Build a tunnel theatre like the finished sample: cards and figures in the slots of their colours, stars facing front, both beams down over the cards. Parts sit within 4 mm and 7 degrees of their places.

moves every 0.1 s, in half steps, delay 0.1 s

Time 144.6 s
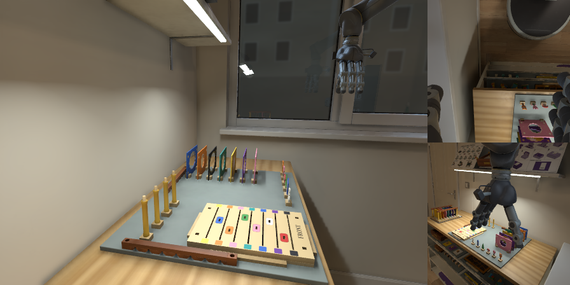C512 R642497510500600500478500403152t500408676i530590678m500590678r470590678e697394435

hold
B504500503
B514500510
B528500519
B541501528
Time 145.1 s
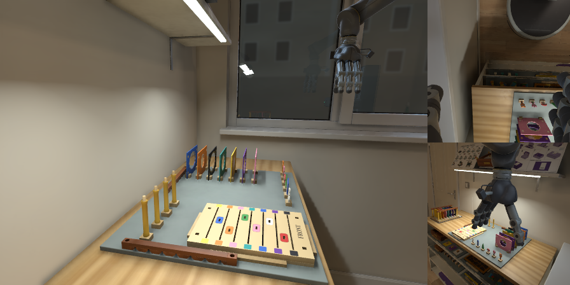C512 R634497509499600500480500402152t500408676i530590678m500590678r470590678e690394436

B550502536
R496500497 B556502540
R498500498 B560502540
B560502540
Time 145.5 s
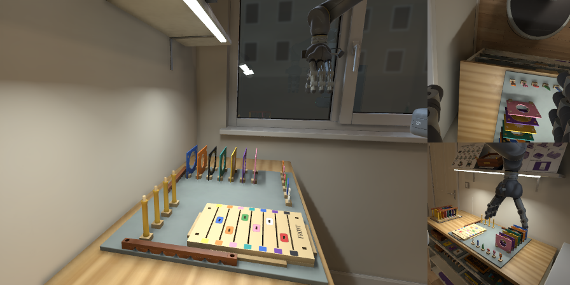C512 R598497503500600500492500400152t500408676i530590678m500590678r470590678e662394437

B555502539
B548502534
B538501526
B526501516
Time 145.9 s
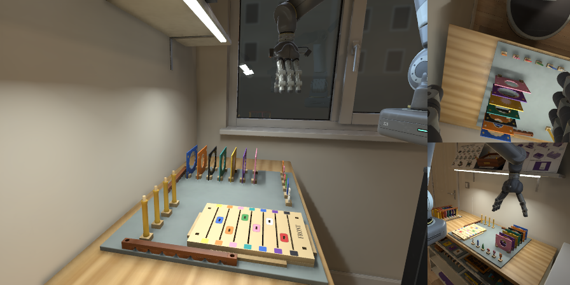C512 R566497494500600500503500400152t500408676i530590678m500590678r470590678e638394435

R506498503 B512500508
hold
R506498501
hold
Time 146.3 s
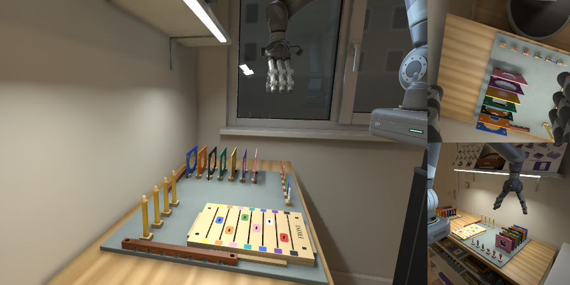C512 R563497493500600500504500400152t500408676i530590678m500590678r470590678e635394435

hold
hold
hold
R490504486500508500500t500506500i500494500m500494500r500494500
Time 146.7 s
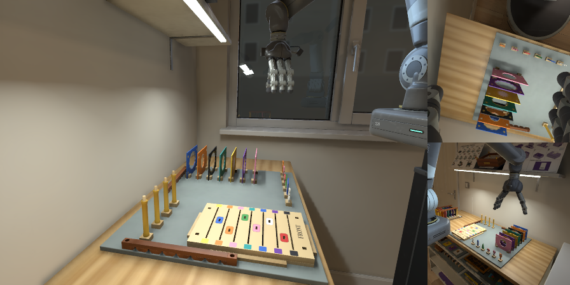C512 R563497493500600500504500400152t500408676i530590678m500590678r470590678e635394435

R478510470500516500500t500512500i500488500m500488500r500488500
R465516452500524500500i500489500m500489500r500489500
R455522438500530500500t500509499i500490499m500490499r500490499
R452526430500534500500t500508499i500490499m500490499r500490499
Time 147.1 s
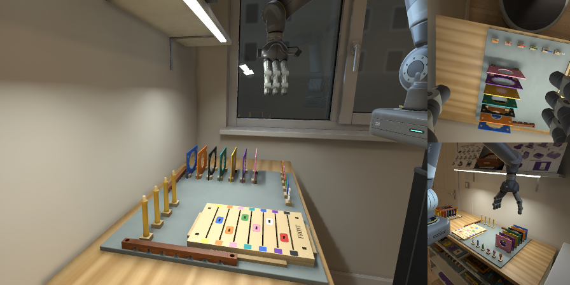C512 R555501483500600500486500401134t500420676i530577678m500577678r470577678e632394434

R451524424500536500500t500507500i500489500m500489500r500489500
R454524420500538500500t500507500i500488500m500488500r500488500
R456524418500538502500t500507500i500488500m500488500r500488500
R458524417500536502500t500508500i500488500m500488500r500488500
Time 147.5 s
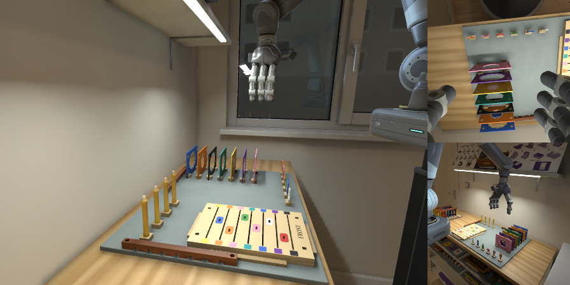C512 R545506466500600500459500409111t500428676i530562678m500562678r470562678e627394432

R461524413500536500500t500508499i500495500m500495500r500495500
R465524410500538500500t500509499i500495500m500495500r500495500
R468526408500538502500t500510500
R474524407498536502500t500503500i500499500m500499500r500499500
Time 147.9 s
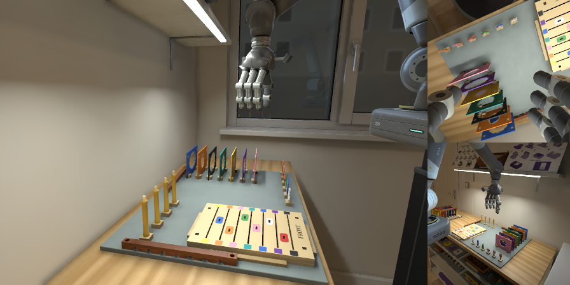C512 R537512446501600501435501424095t500437676i530555678m500555678r470555678e622395430

R476524407498536502500t500505500i500495500m500495500r500495500e479504495
R480524408500538502500t500502500i500499500m500499500r500499500e477506494
R484524406500538500500t500505500i500499500m500499500r500499500
R488524405498538500500t500507500i500497500m500497500r500497500
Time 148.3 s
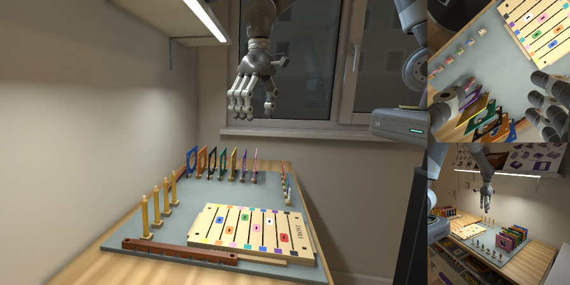C512 R533518423501600501414501449088t500442676i530553678m500553678r470553678e616396428

R490524407498538502500t500514500i500493500m500493500r500493500
R494524410500536502500t500501500i500501500m500501500r500501500
R498526411500536502500
R498526411500538500500
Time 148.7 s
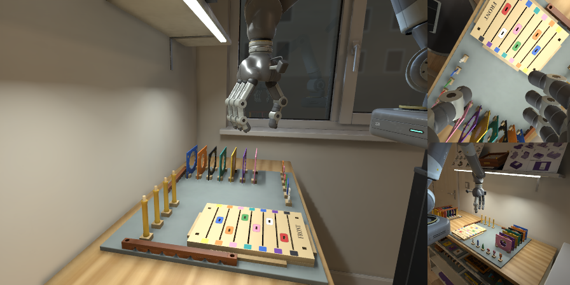C512 R531523405500600501404500471081t500447676i530552678m500552678r470552678e610397424

R495524412498538500500
R491524414498536502500
R485524415500536502500
R480524418500536500500
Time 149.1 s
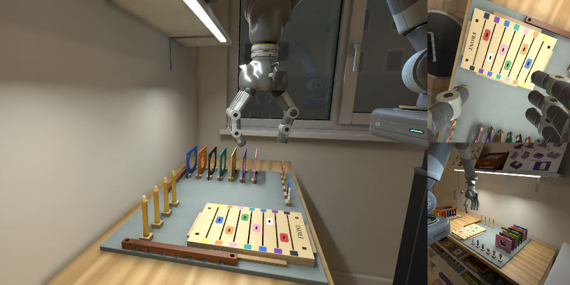C512 R529528386500600500400500499085t500445676i530553678m500553678r470553678e601400418

R477522426500534500500
R483516443498524502500
R490510462498516502500e479512491
R497504483e490506500
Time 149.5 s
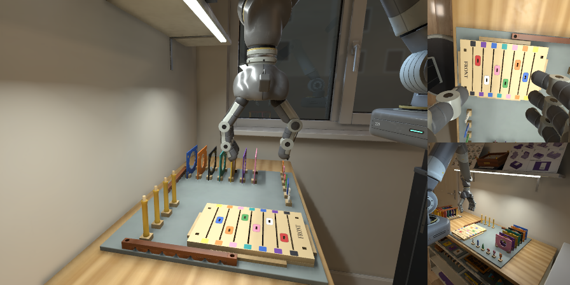C512 R526532373501600500402501519086t500445676i530553678m500553678r470553678e593404413

hold
hold
R500498500
hold
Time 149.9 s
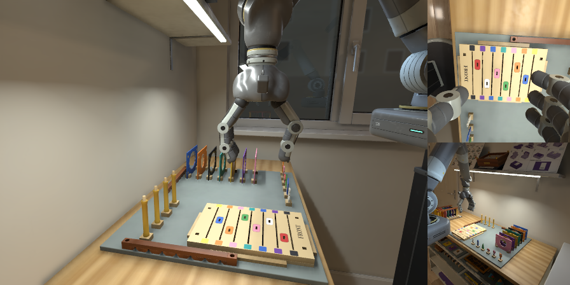C512 R525532372500600500402500520086t500445676i530553678m500553678r470553678e593404413

hold
R509508518t500508500i500492500m500492500r500492500
R520516538t500512500i500488500m500488500r500488500
R535526562t500512500i500488500m500488500r500488500
R542534579t500512500i500488500m500488500r500488500
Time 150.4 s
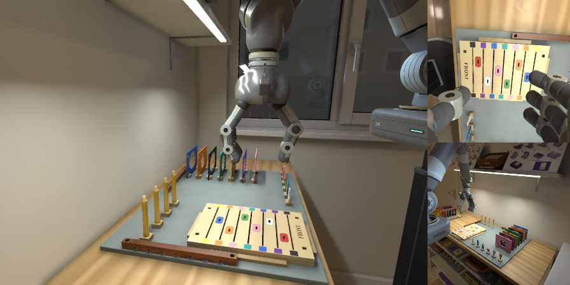C512 R528534378500600500402500520070t500452676i530545678m500545678r470545678e596403416

R547540588t500512500i500489500m500489500r500489500
R549540591t500506499i500497500m500497500r500497500
R551540591t500502500i500498500m500498500r500498500
R551540591t500504499i500497499m500497499r500497499
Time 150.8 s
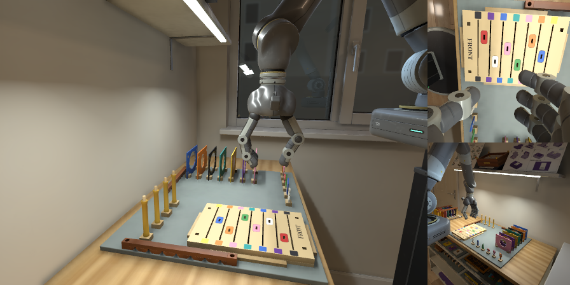C512 R539543397500600499402500520050t500462676i530536678m500536678r470536678e601401422

R551540591t500512498i500493499m500493499r500493499
R551540589t500503500i500499500m500499500r500499500e510502538
R549540589t500509498i500496499m500496499r500496499e508506540
R549540591t500496501i500501501m500501501r500501501e506508539
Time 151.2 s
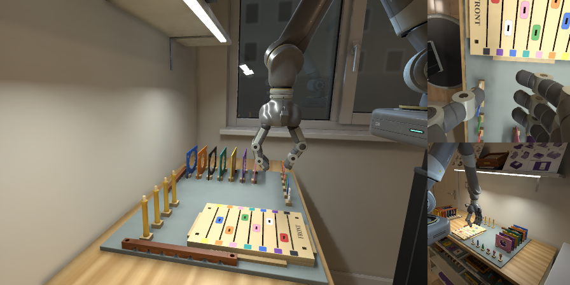C512 R550552417500600499402500520040t500469675i530532678m500532678r470532678e604401430

R548536593e508508540
R546530596e512508542
R543524598e517508547
R543518600502502500500e523508548
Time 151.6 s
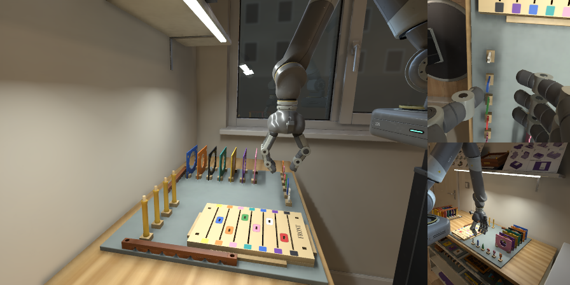C512 R561560440500600499402500520044t500466676i530533678m500533678r470533678e606403441

R538512597
R535506590
R523502570
R515500547
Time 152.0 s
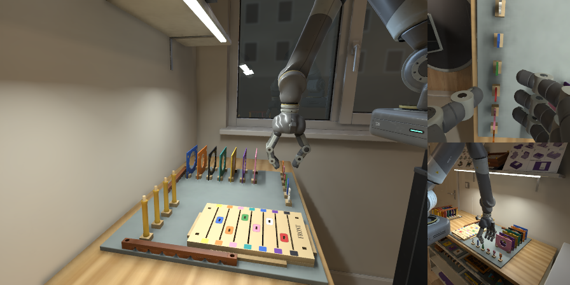C512 R568562458500600499402500520044t500465676i530533678m500533678r470533678e612405450

R507498521
hold
hold
hold
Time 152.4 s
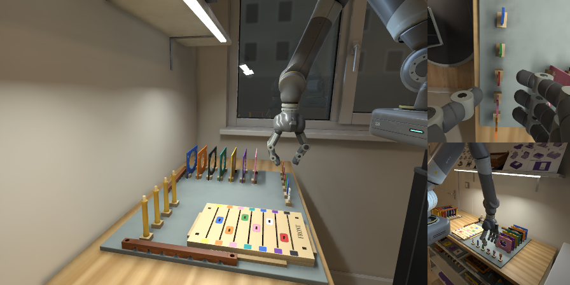C512 R569562462500600500402500520044t500465676i530533678m500533678r470533678e613405451

R500500500t500511500i500504500m500491500r500504500
Rt500513501m500492501
Rt500512500m500492500
Rt500507500m500491500
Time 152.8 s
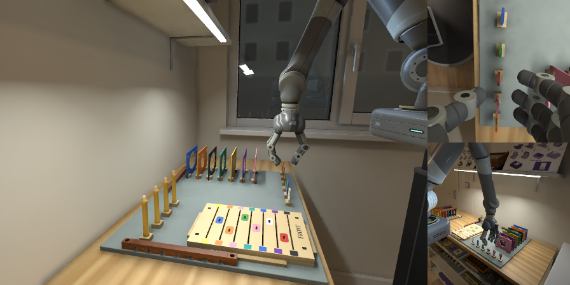C512 R569562462500600500402500520029t500474676i530536678m500526679r470536678e613405451

Rm500493499
hold
hold
hold
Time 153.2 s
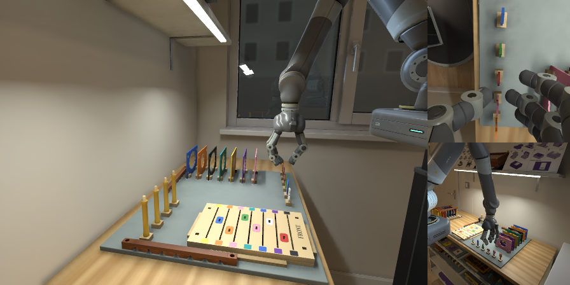C512 R569562462500600500402500520017t500479676i530537678m500519678r470537678e613405451

hold
R500520500
R500538500
R500550500
R500552500
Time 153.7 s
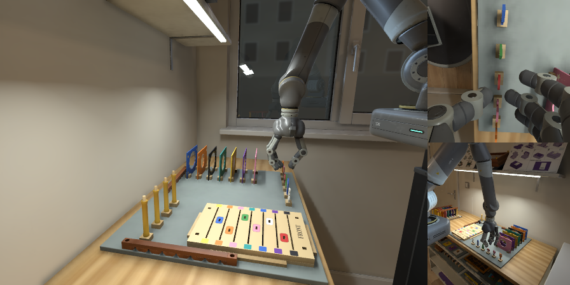C512 R569569462500600500402500520017t500479676i530537678m500519678r470537678e607409454

R500548500
R500536500
R502520500
hold
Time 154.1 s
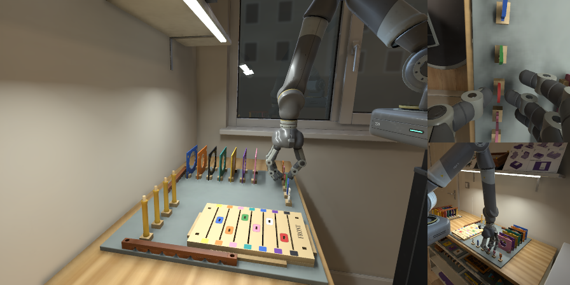C512 R569577462500600500402500520017t500479676i530537678m500519678r470537678e600414456

hold
hold
Rt500511499m500491499
Rm500487495
Rt500509499m500487495
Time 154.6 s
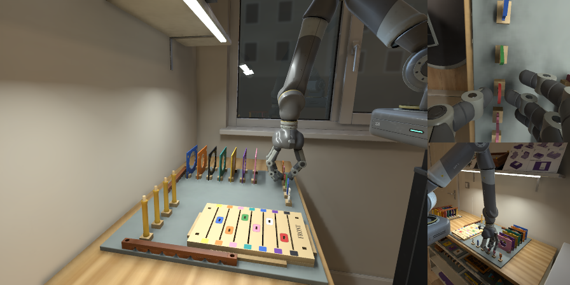C512 R570577462500600500402500520003t500485675i530537678m500512677r470537678e600414455

Rm500487494
Rt500506499m500487494
Rt500509498
Rt500512496
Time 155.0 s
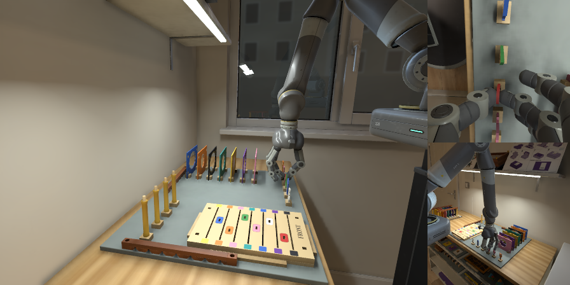C512 R570577462500600500402500520000t500486676i530537678m500509675r470537678e600414455

Rt500514494
Rt500515493
Rt500515492
hold
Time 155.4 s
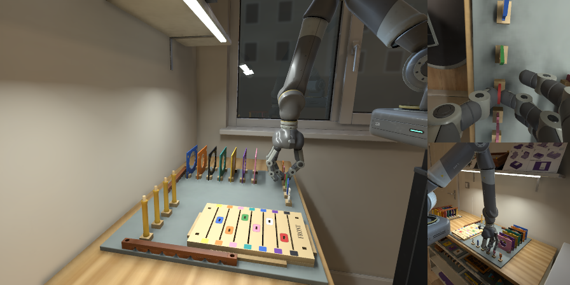C512 R570577462500600500402500520000t500489676i530537678m500511676r470537678e600414455

hold
R500480500
R500458500
R500442500
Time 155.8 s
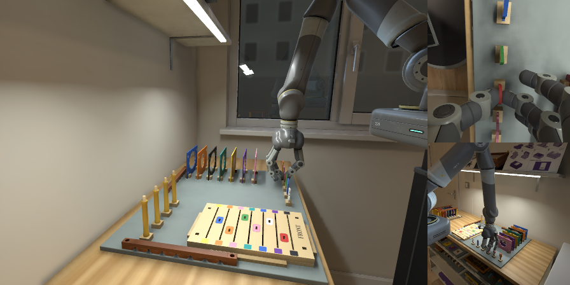C512 R569574462500600500402500520000t500490675i530537678m500512676r470537678e604411454

R500438498
R497448491
R495464481
R487482466
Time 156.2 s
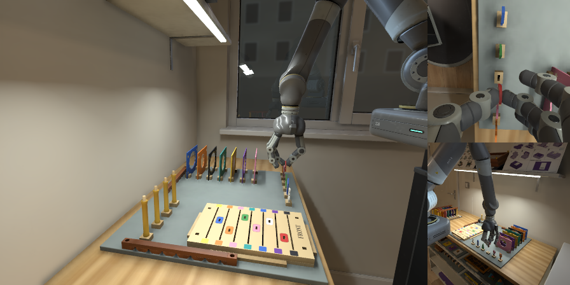C512 R569562461500600500402499520000t500490675i530537678m500512676r470537678e613404449

R481494451
R475500427e476498474
R470502408
R469502398
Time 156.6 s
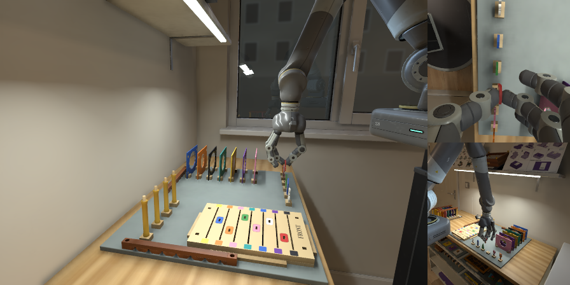C512 R565561448500600500402500520000t500490675i530537678m500512676r470537678e608403442

R470500396
R470498396
R470500396
R470500396
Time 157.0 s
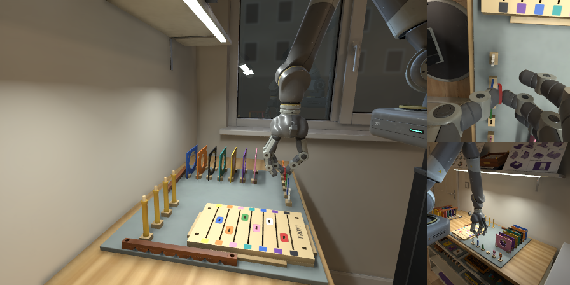C512 R558561425500600501402500520000t500490675i530537678m500512676r470537678e600403430

R472500394
R474500395
R472500396e470512461
R470500396
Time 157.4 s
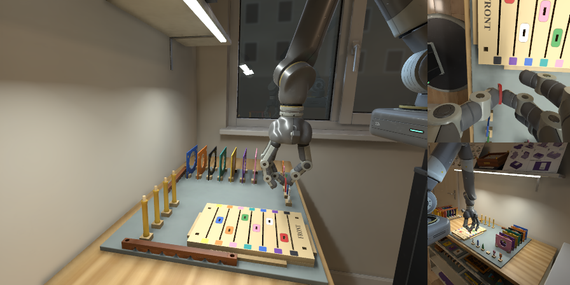C512 R552561402500600501402500520000t500490675i530537678m500512676r470537678e593405419

R471500398
R475500403
R475500411
R482504432
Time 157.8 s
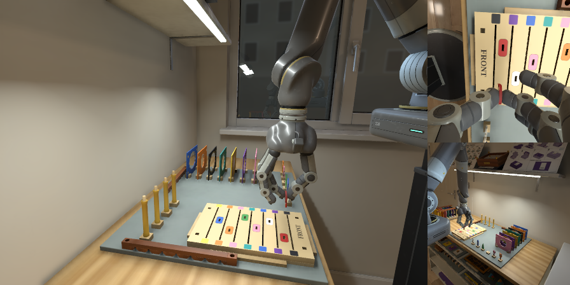C512 R546561380500600501402500520000t500490675i530537678m500512676r470537678e587408409

R487508455
R494522475
R496534487
R499540494
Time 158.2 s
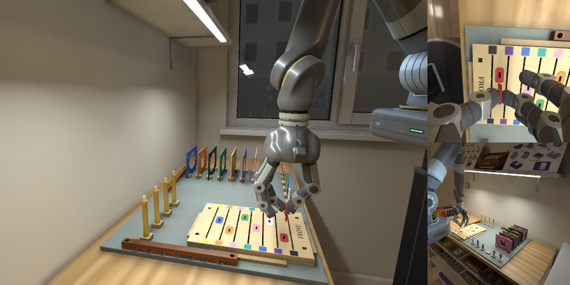C512 R543564371500600500402500520000t500490675i530537678m500512676r470537678e582412404

R498536500
R500522500
hold
hold
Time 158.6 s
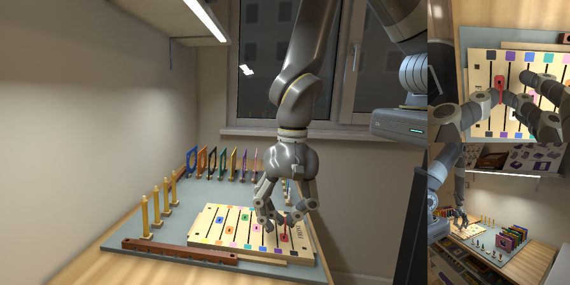C512 R543571370500600500402500520000t500490675i530537678m500512676r470537678e579415402

hold
R500506500500498502500
R500512500501498506500
R502514500
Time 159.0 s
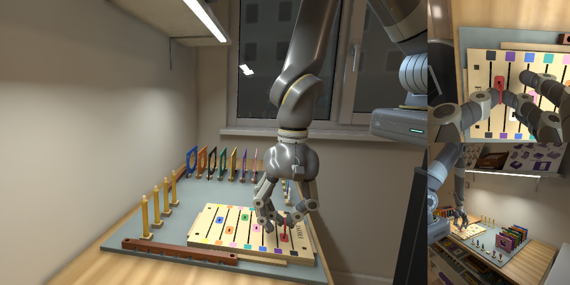C512 R543572370499600500402499520000t500490675i530537678m500512676r470537678e579415400

R502514500
R500516502
R498514502
R500508498
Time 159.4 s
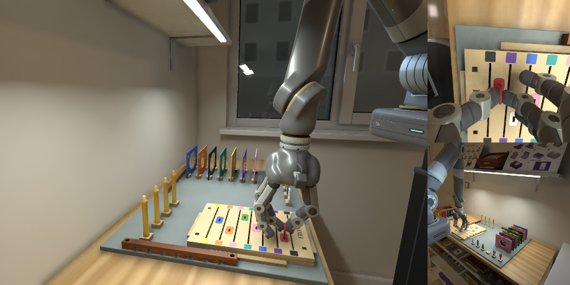C512 R543575370497600501402497520000t500490675i530537678m500512676r470537678e577417398

hold
hold
R500500502
hold
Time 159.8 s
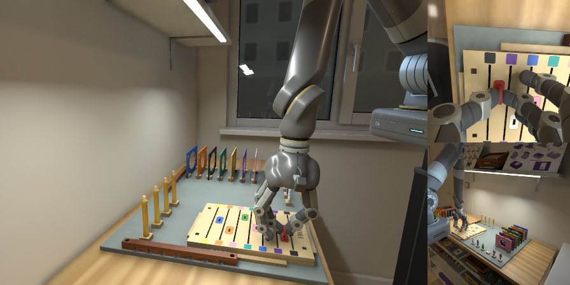C512 R543576370497600501402497520000t500491674i530537678m500512676r470537678e577417398

hold
Rt500486502m500506499
Rt500487501
Rt500488500m500506499
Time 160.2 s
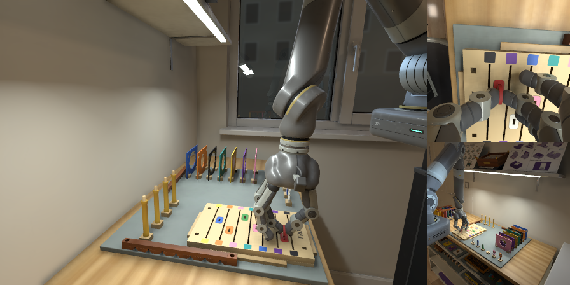C512 R543576370497600501402497520004t500486675i530537678m500513675r470537678e577417398

Rt500490501m500507502
Rt500497501m500503503
Rt500500501m500501503
Rt500503500
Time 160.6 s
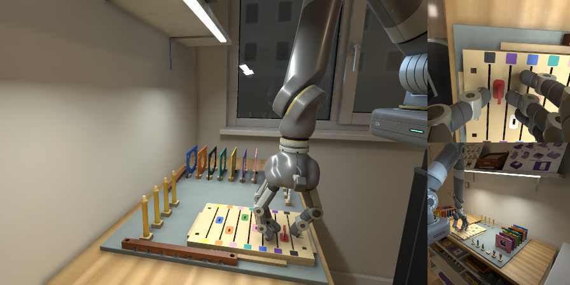C512 R543576370497600501402497520020t500477676i530537678m500520678r470537678e577417398

hold
Rm500499500
Rm500499500
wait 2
R500482500
R500462500
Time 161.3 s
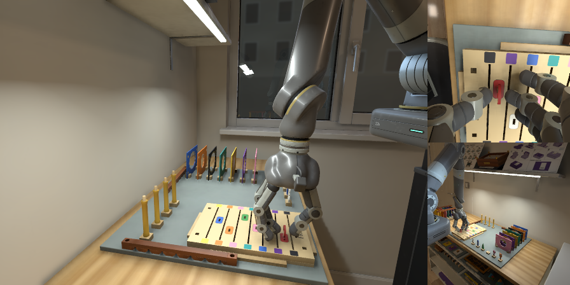C512 R543574370497600501402497520017t500479676i530537678m500519678r470537678e578416398

R502450500
R502450502
R501460506e526478526
R505472517e520484527
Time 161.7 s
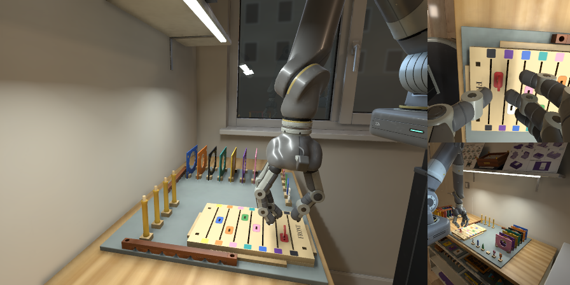C512 R543564371497600501402497520017t500479676i530537678m500519678r470537678e584410403

R511486532
R517494547
R524500566500500498500
R530500584
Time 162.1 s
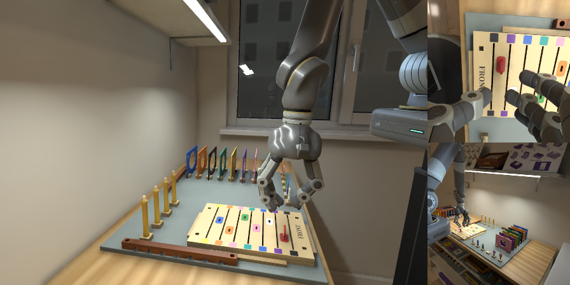C512 R547562381497600501402497519017t500479676i530537678m500519678r470537678e588407409

R532500592498502498500
R534500594
R534500596500500498500
R534500594
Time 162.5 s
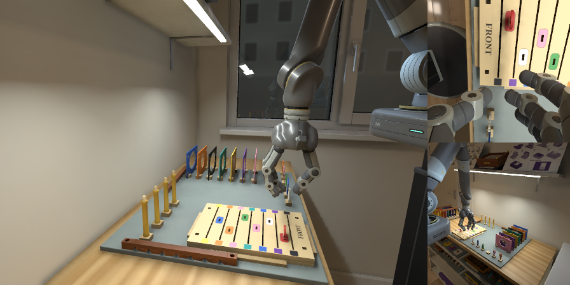C512 R554562402498600500402498520017t500479676i530537678m500519678r470537678e594404420

R533500590500500498500
R528500579
R521500560500500498500
R514500539
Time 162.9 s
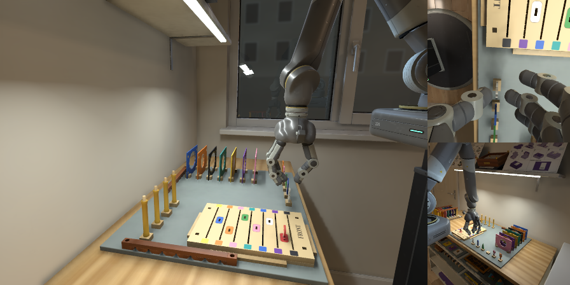C512 R561562420499600499402500520017t500479676i530537678m500519678r470537678e600403429

R507500519
hold
hold
hold
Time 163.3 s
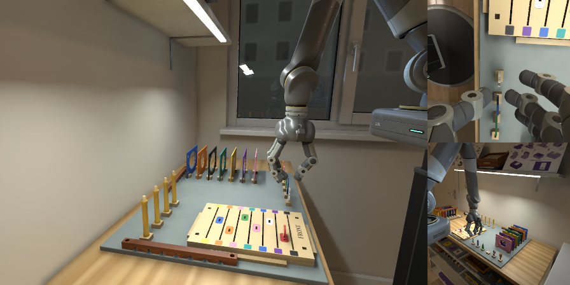C512 R561562421500600499402500520017t500479676i530537678m500519678r470537678e601403430

R500518500
R500536500
R498548498
R498552500
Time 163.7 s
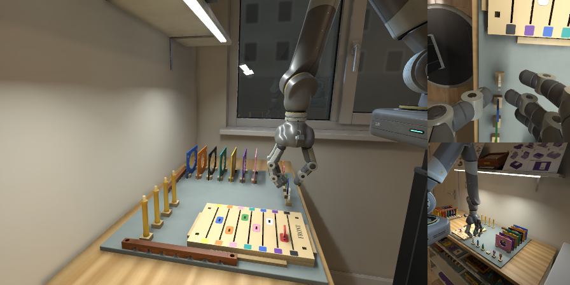C512 R561571421500600499402500520017t500479676i530537678m500519678r470537678e593407429

R500546500
R500536500
R500518500
hold
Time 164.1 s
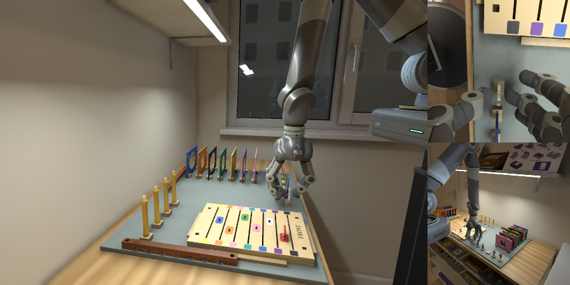C512 R561577421500600499402500520017t500479676i530537678m500519678r470537678e585412427

R500500500
hold
Rt500511499m500492499
Rm500487495
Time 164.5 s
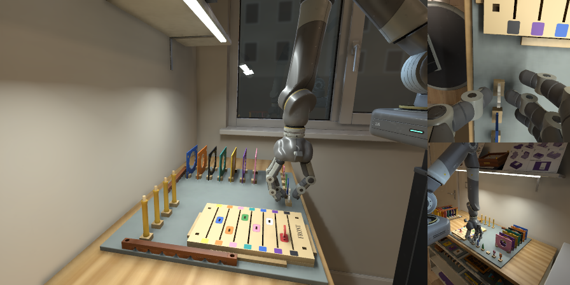C512 R561577421500600500402500520014t500480676i530537678m500517678r470537678e585412427

Rt500509499m500487495
Rm500487494
Rt500505499m500487494
Rt500508498
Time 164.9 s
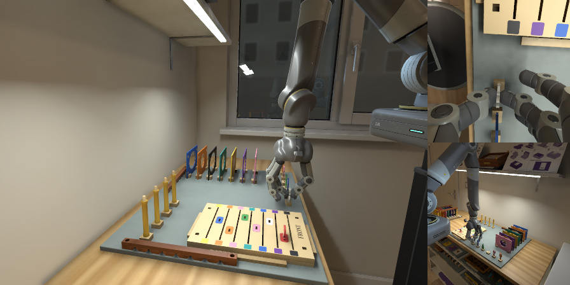C512 R561577421500600500402500520000t500486676i530537678m500509675r470537678e585412427

Rt500511497
Rt500514495
Rt500515494
Rt500515493
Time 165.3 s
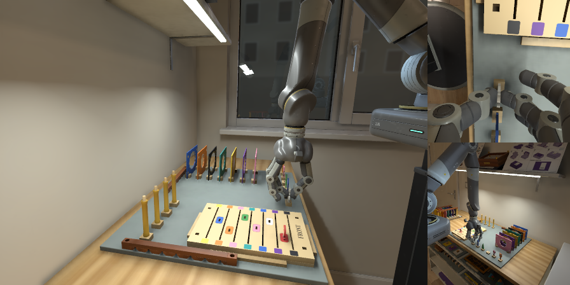C512 R561577421500600500402500520000t500489676i530537678m500511675r470537678e585412427

hold
hold
R500480500e520486513
R500460500e542474519
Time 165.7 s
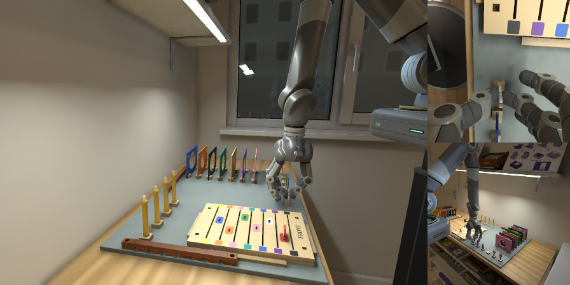C512 R561575421500600500402500520000t500490675i530537678m500512676r470537678e587411428

R500454498e546472515
R497458493e541478510
R487472482e522486499
R479486468e502498490
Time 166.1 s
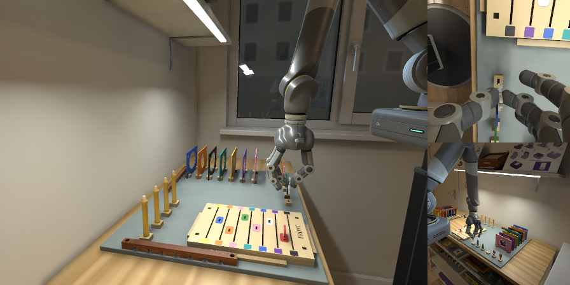C512 R560567419499600500402500520000t500490675i530537678m500512676r470537678e595406429

R465494450
R456498434500500498500
R448500421
R442500416
